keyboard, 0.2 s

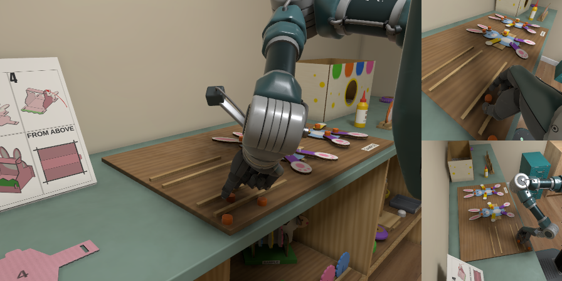R 44 271 574, -42 87 26, 52 -1 85, 17, tips 15 24 124, 16 69 125, 7 43 74, -10 40 66, -22 39 59. Base. Camera 312, 0 30 95, 100 -1 0

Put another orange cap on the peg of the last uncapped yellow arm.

> d1 f6 w2 x1
